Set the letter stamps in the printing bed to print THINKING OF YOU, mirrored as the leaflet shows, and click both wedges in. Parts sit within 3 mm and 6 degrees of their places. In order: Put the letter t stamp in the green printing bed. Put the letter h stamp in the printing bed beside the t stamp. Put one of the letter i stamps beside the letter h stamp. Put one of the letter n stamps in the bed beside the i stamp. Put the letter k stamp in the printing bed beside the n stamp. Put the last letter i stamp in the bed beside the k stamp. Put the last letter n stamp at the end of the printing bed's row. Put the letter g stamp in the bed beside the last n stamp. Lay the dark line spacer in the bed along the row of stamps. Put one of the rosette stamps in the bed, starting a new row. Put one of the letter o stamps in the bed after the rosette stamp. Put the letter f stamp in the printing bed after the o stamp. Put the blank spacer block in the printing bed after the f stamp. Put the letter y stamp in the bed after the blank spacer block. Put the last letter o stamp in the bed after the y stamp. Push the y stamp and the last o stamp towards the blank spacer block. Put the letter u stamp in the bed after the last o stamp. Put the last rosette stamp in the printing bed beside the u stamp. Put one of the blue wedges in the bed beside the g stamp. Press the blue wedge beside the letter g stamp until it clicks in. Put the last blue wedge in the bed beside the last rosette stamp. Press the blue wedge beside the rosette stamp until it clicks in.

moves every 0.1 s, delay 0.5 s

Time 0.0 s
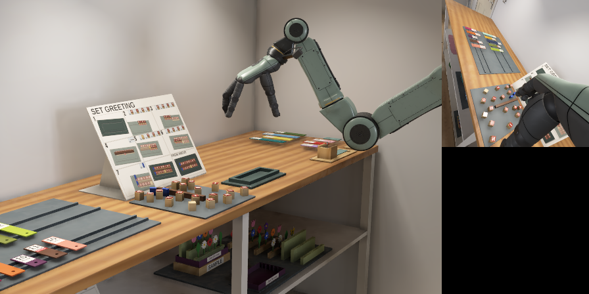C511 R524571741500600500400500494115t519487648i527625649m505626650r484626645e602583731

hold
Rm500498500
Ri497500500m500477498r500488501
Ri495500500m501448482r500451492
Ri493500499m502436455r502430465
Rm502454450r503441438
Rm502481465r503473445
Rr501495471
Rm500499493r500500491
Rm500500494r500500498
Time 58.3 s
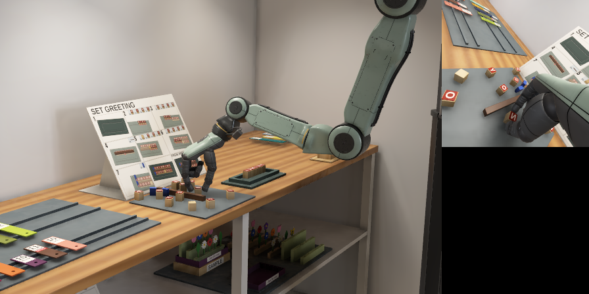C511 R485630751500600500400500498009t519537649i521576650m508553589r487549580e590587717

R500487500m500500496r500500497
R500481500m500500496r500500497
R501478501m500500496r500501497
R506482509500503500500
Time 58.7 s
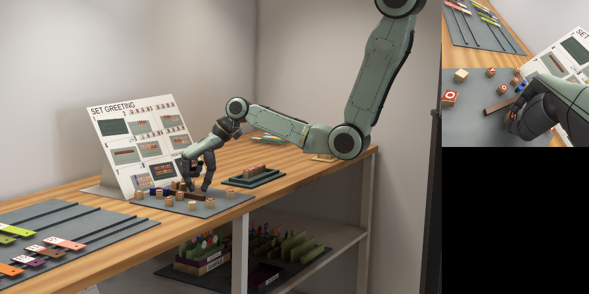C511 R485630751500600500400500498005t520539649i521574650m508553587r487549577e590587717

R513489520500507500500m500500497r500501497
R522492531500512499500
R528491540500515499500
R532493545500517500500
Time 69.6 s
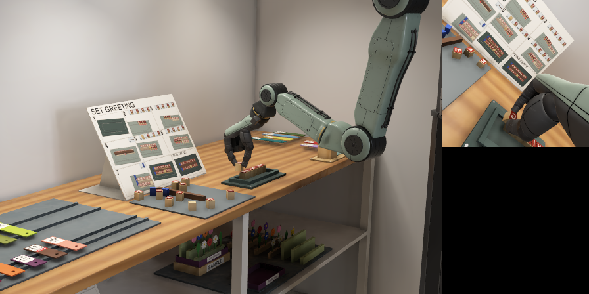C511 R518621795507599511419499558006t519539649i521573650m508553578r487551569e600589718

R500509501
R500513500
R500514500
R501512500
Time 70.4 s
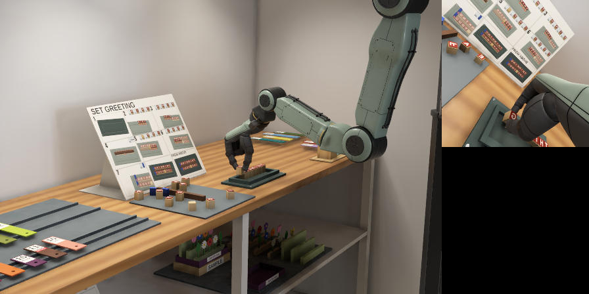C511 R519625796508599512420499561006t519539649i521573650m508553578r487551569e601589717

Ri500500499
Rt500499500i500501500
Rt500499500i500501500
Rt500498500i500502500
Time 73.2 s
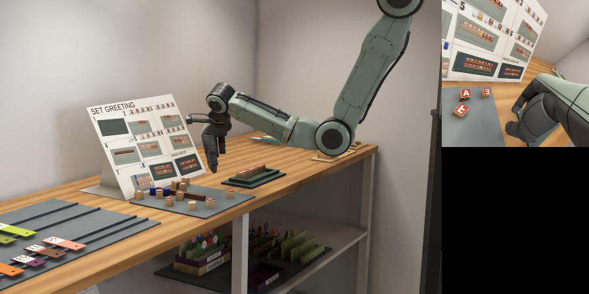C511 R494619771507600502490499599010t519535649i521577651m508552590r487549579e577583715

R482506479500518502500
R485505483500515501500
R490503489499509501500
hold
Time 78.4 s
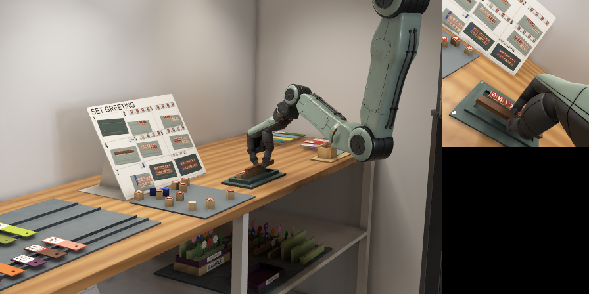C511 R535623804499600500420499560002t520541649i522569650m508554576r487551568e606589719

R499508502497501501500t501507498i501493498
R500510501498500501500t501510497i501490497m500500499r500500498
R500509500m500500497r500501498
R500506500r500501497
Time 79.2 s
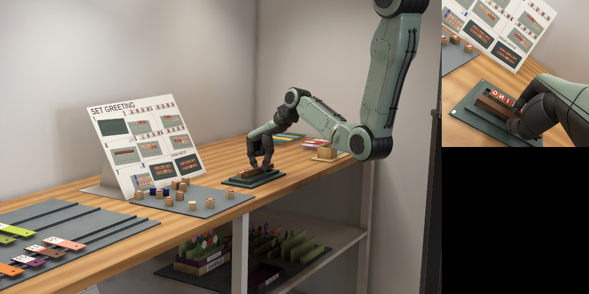C511 R535627805498600497420500561001t520541648i522569650m509553580r487550571e606589720

Rt500502499i500498499
R501500499t500499500i500501500m500500501
Rm500500501
Rt500499500
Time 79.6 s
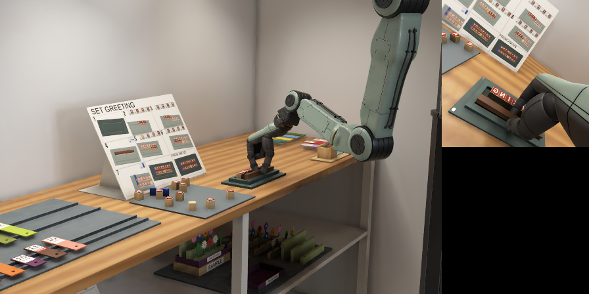C511 R535629805498600497420500560001t520541648i522569650m509553577r487551568e606589720

Rt500499500i500501500
Rt500497500i499503500
Rt500497500
Rt500498500i499504500m500498504r500498504
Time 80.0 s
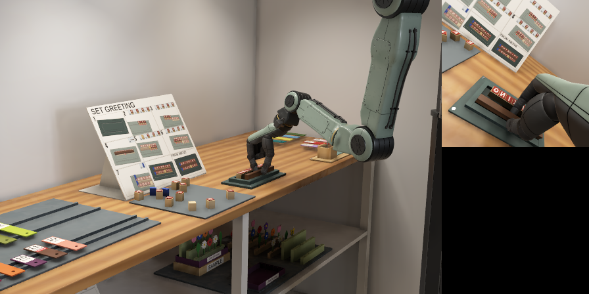C511 R535629805499600499420500560003t520540649i521570650m509554576r487551568e606590719

Rt500501500
Rt500501500i499504500m500500502
R499500500500500499500m500501501r500500501
R499499500i499504500
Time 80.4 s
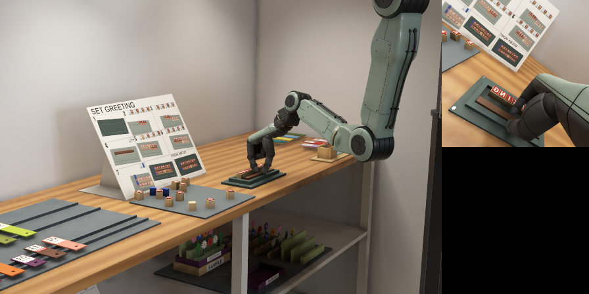C511 R535629805499600499420500560005t519538649i521571650m509554577r487551568e606590719

R500496500i499505501
R500493500
R500490500i500501500m500500501r500500501
R505491496i500498500m499500502r500500502
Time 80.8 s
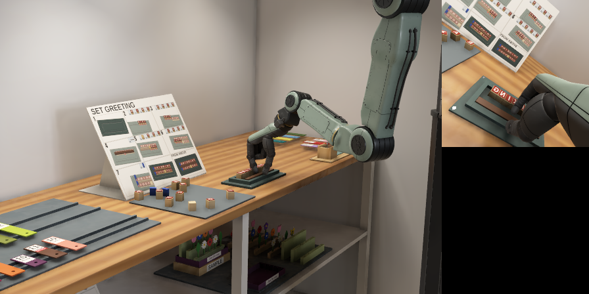C511 R535629805499600499420500560006t519537649i521573650m509552581r487549572e606590719

R513494491m499500503r500499505
R517498488r500499505
R517501489m500500503r500499505
R512507492m500500503r500500503
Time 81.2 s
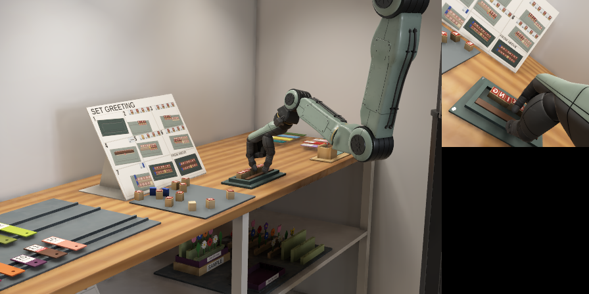C511 R535627805500600499420500560009t519537649i520577650m509553581r487549572e606589719

R505512496
R500511500m500500503
R498506502
R495502503m500500502
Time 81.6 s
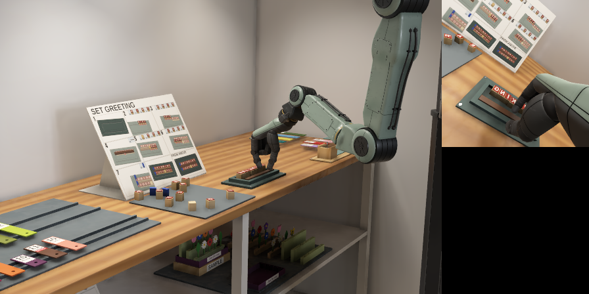C511 R540624802499600499420500560008t519537649i521576651m508553584r487548576e608590716

R493501504
R491500506m500500501
R491500506
R492500505
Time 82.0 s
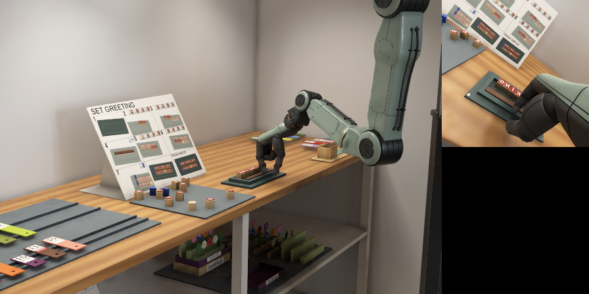C511 R543628799500600499420500560008t519537649i521575651m508552587r487548579e611591712

R494499504
hold
R501498499
hold
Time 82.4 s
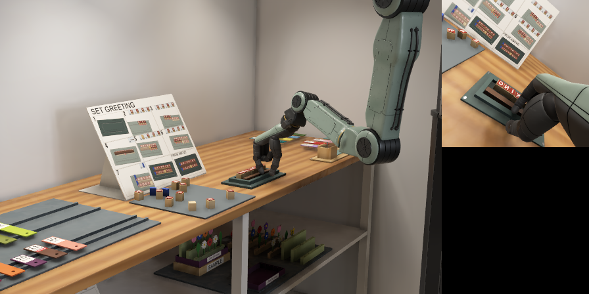C511 R540629801500600499420500560007t519537649i521575651m508552589r487548579e609590715

hold
hold
R500496500
R500493500
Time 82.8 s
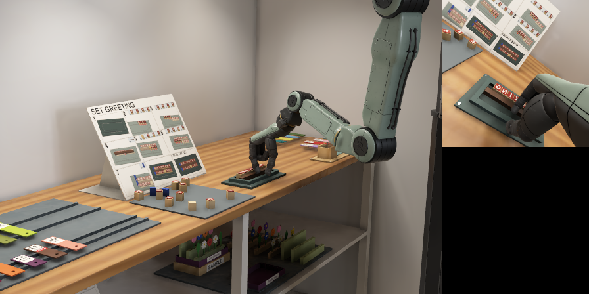C511 R537629803500600499420500560007t519537649i521575650m508552590r487548579e607590717

R500490500
R499489498500501500500t500499500i500501500
R495490488501504500500t500495500i499504500
R490491477502507499500
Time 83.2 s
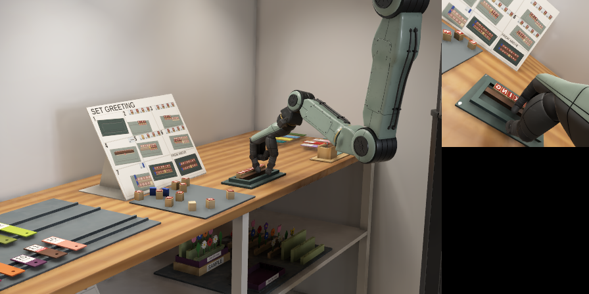C511 R538628803500600499420500560007t519537649i521575651m508552590r487548579e608590717

R486492466502511498500
R483492460502513498500
R481493459502513498500
R482495460501513498500
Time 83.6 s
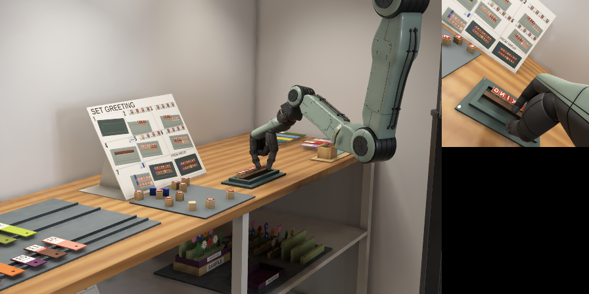C511 R537624802499600499421500562008t519537649i521576650m508552590r487548579e607590717

R482497460501513498500
R482499459501513498500
R482501459501513498500
R482503460501513498500
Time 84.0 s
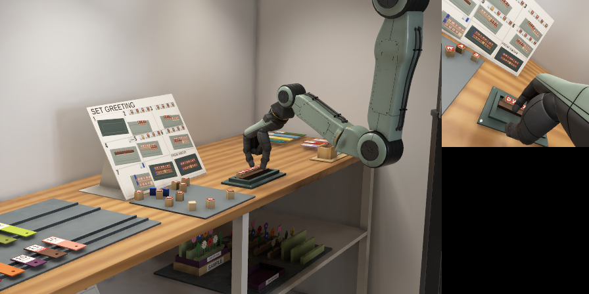C511 R530620787502600503433500574014t519532649i520579651m508552590r487548579e610591709

R481505459501513497500
R479507456500514497500
R480509457500514497500
R484509465500512497500
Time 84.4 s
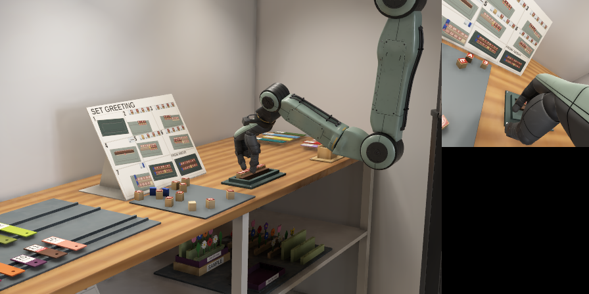C511 R522619769506600504450499587014t519532649i520579651m508552590r487548579e610591706

R489507475499508498500
R494503489
R499501498
R500500501499500500500
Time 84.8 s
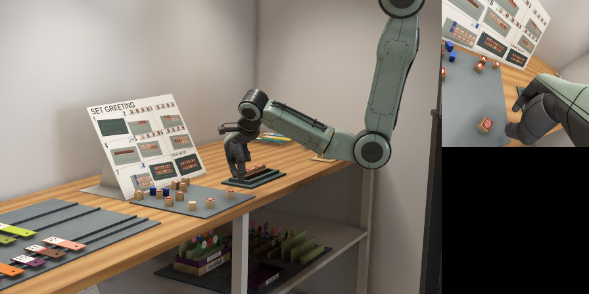C511 R514621750510599505470498595014t519532649i520579651m508552590r487548579e603590706

R500500500
hold
R499501501
R498504504500501500500
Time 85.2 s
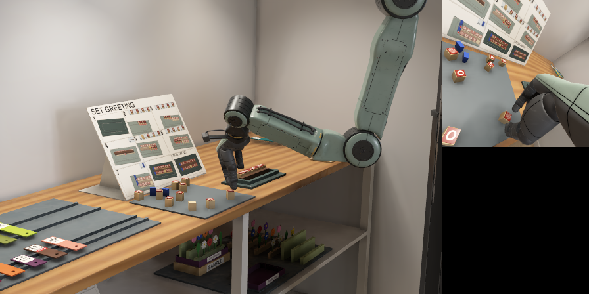C511 R509624741513599504479499598014t519532649i520579651m508552590r487548579e595589704

R498508505500502500500
R499510503
R500510501
R500509500
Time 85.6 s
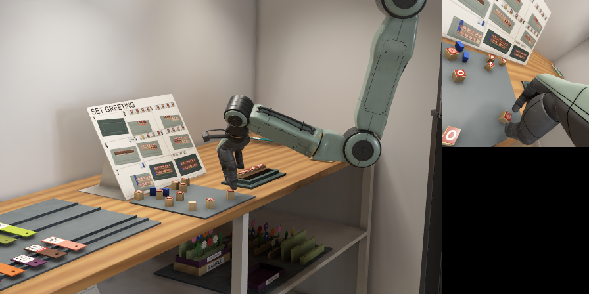C511 R509624741513599504479499598014t519532649i520579651m508552590r487548579e595589704

R500506500t500504500i500495500
R500503500t500506500i501493500
Rt500506500
Rt500502500
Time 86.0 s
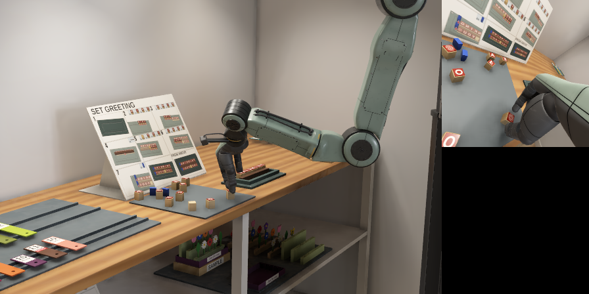C511 R509627743513599503481499598014t519532649i520579651m508552590r487548579e595589705

Rt501503499i501494498m500500499r500500499
Rt501505498i501492497m500499496r500500496
R500498500i501493498
R500492500t501508498m500500496r500500496
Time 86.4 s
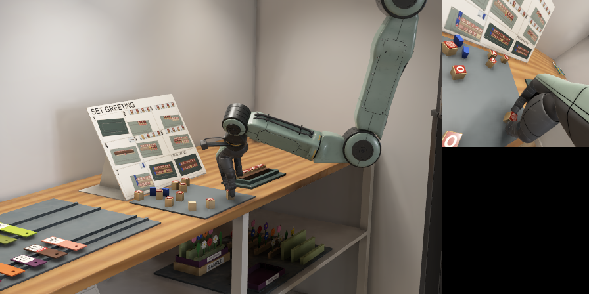C511 R509630743513599503481499598008t519536649i521574651m508552590r487548579e595589705

R500485500i501494499m500500496r500500497
R500479500t500507499m500500496r500500497
R501480502500498500500i501493498m500500496r500501497
R504487509500492499500
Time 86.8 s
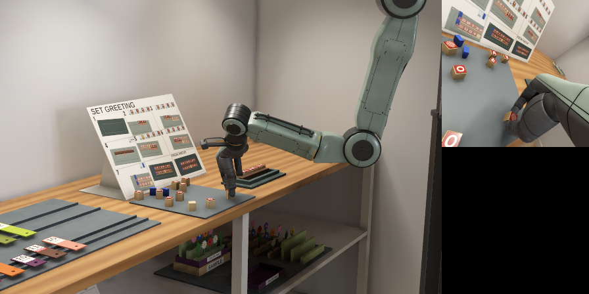C511 R509630743513599503481499598006t520536648i521572650m508552587r487549577e595589705

R508494517500485499500m500500497r500501498
R512495526500479500500t501506498i501494498m500501498r500501498
R515494531500474500500t501506499
R515494532500473501500r500501500
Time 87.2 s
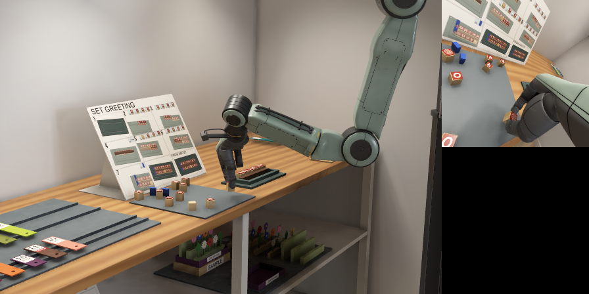C511 R509622743513599504480499598006t520537648i521572651m508552582r487549573e594589705

R514495531500473501500t501507498
R514496529501474501500
R514497529501476501500t501507498m500500499r500500499
R514498528500476500500i501493498
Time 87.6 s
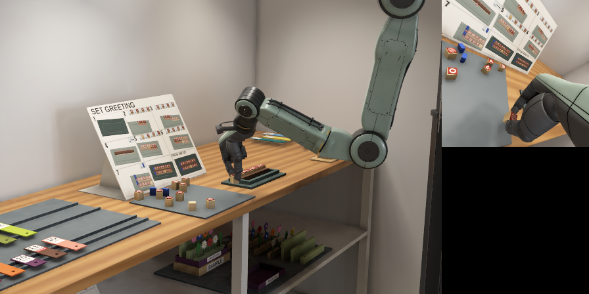C511 R513619752513599507456500590006t519537649i521572650m508553579r487550570e601590706

R513498529500476500500
R513498529500476501500
R513499529500476500500
R514500530501475500500
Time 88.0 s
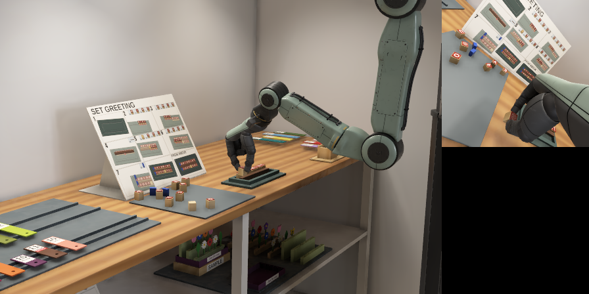C511 R519617765509599511423500564006t520538648i521572650m508553579r487551570e611591705

R515501531501474500500
R515501533500472500500
R515502534500471499500
R516503536500470499500
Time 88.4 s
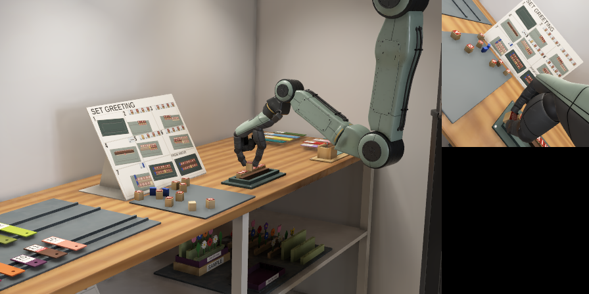C511 R525616778503599513405499532006t520537648i521572650m508553578r487551569e610591708

R516504536500470499500
R516504535500471499500
R516505533500472499500
R515506532500473500500
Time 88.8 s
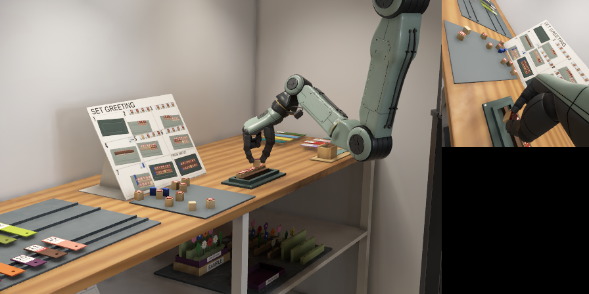C511 R532616792497599514400499490006t520537648i521572650m508553578r487551569e605589720

R513505529500476500500
R510504523500481499500
R507503516500486499500
R504501507
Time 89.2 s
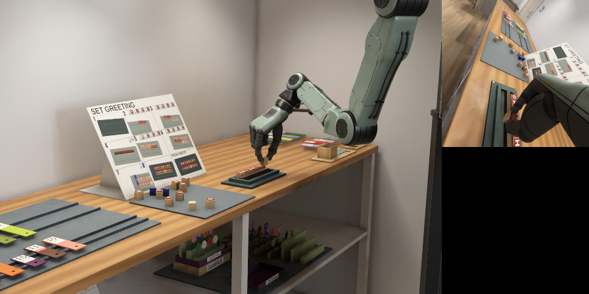C511 R539619808492599512415499447006t520537648i521572650m508553578r487551569e600582741

R501500501501499499500
hold
hold
R498502501497501495500
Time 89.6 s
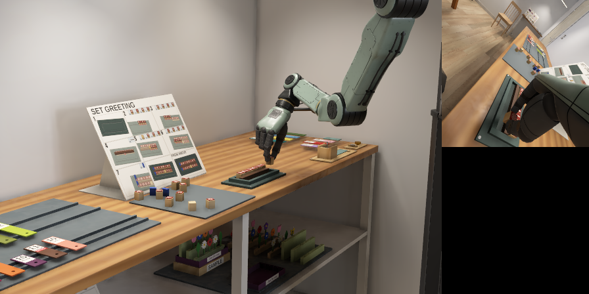C511 R545621819488599507438498422006t520537648i521572650m508553578r487551569e596572760

R496505502494502490500
R495508503493501489500
R495510502494500490500
R497507501497500494500
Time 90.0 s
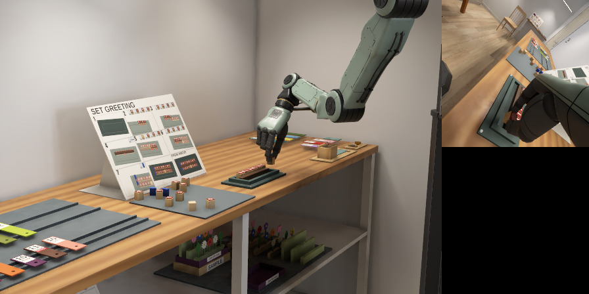C511 R545621820488599508440499420006t520538648i521572650m508553578r487551569e595569763

R499504500
R499502501
R498501502501500501500
R500502500504500507500
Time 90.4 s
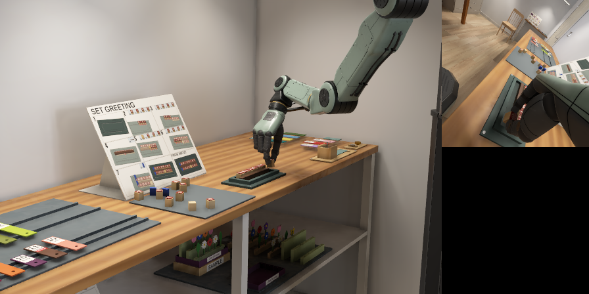C511 R544624820502600499439500421006t520537648i521572650m508553578r487551569e591564768

R504504497508500513500
R506505496508500512500
R506505498505500507500t501506499i500494499
R503505500502500504500t500503499i500497499
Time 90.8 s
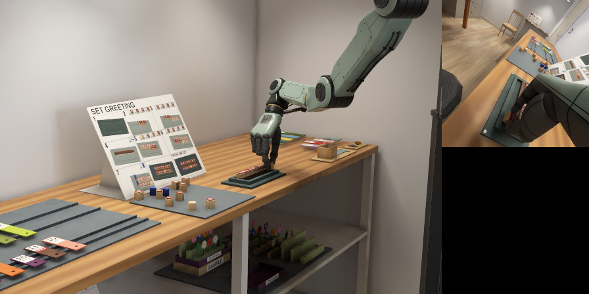C511 R544626821505600497439501421006t520537648i521572650m508553578r487551569e588560771

R500504502t500499500i501500500
R500502501i500501500
Rt500499500i500501500
Rt500499500
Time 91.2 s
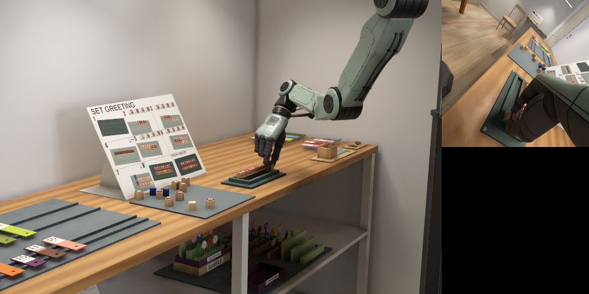C511 R545628820491599507439500421006t520537648i521572650m508553578r487551569e593568764

Rt500498500i500502500
Rt500497500i499503500
Rt500498500m500500501r500500501
Ri499503499m500500502r500498505
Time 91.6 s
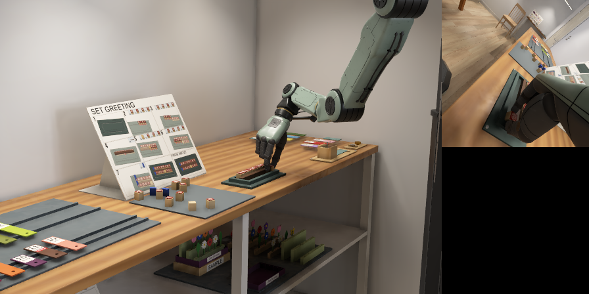C511 R545629821488599508439499421008t520536648i521574651m508553578r487551569e595569763

Rt500501500m500497505r500499506
Ri500501500m500499508r500499507
Rr500499505
Rm500502504r500499504
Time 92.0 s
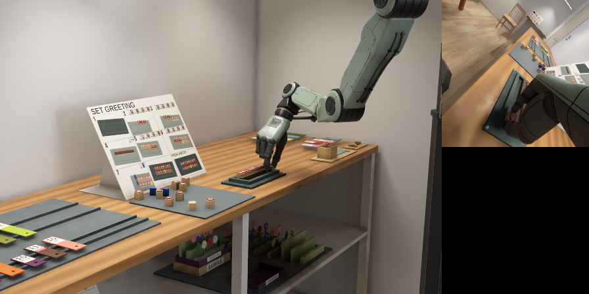C511 R545629821488599508439499421012t519534648i521576651m508553578r487551569e595569763

Rm500500503
Rm499500503
hold
hold
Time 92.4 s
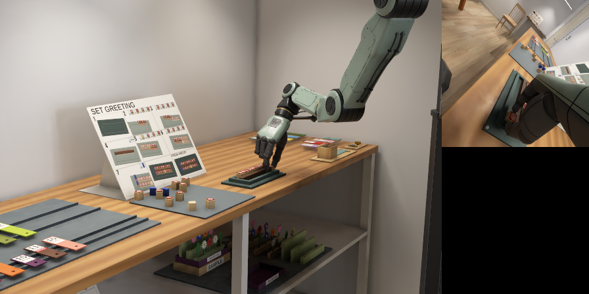C511 R545629821488599508439499421012t519534648i520579650m508551585r487549576e595569763

R500497500
R500492500
R500488500
R499487498500501500500t500498500i500502500
R492489490499504499500
R483493479499508499500
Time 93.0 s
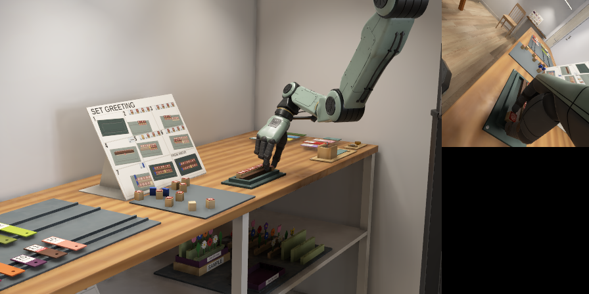C511 R545629821488599508439499421012t519534648i521578650m508552589r487548579e595569763

R473494467499514499500
R465493458499518499500
R461493452499519499500
R460494451498520499500
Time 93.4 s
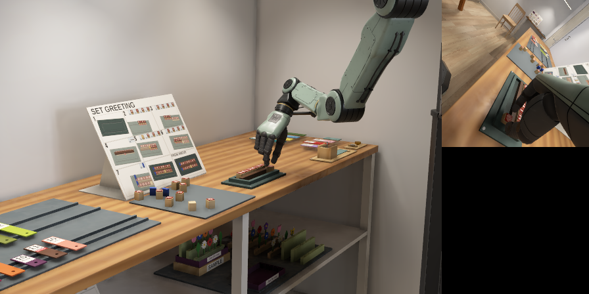C511 R545624821488599508439499421012t519534648i521579650m508552589r487548579e595570762

R460496451497521499500
R460497451497521500500
R459499450498521500500
R459500450498521500500
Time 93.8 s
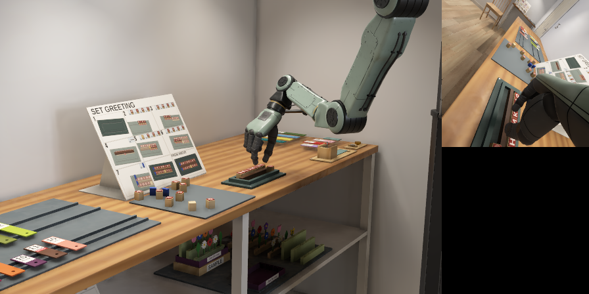C511 R534621808492599509424500435015t519532649i521580650m508552590r487548579e594577750

R460501450498521500500
R460503451498521501500
R460505451498521501500
R460506451498521501500
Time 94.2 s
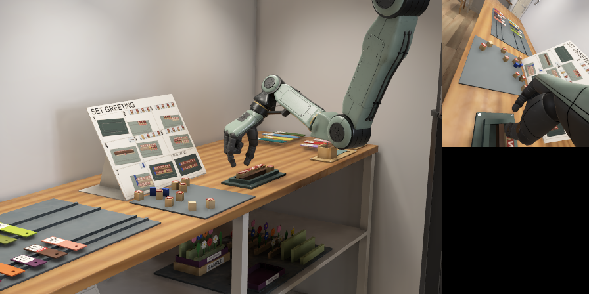C511 R515619786497600507408500462015t519532649i521580650m508552590r487548579e593584732

R461507452498520501500
R463508455498519501500
R470507464499515501500
R479505475499511502500
